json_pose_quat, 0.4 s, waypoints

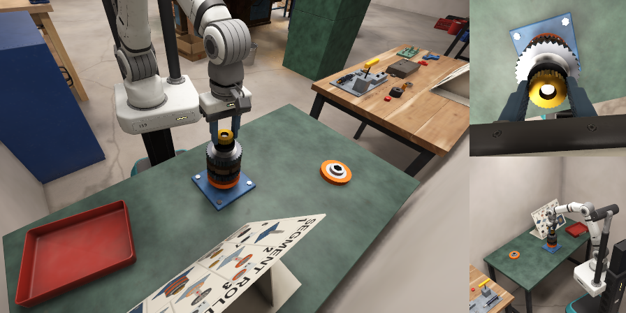R 553 160 201, 1 0 -100, 10 -100 0, 45. Camera 955 -1 569, -63 30 -71, 38 92 5
{"arm": {"position": [0.553, 0.160, 0.201], "rotation": [0.002, 0.999, 0.048, 0.002], "gripper": 0.045}}

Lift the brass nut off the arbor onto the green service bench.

{"arm": {"position": [0.553, 0.160, 0.204], "rotation": [0.002, 1.000, -0.006, 0.003], "gripper": 0.060}}
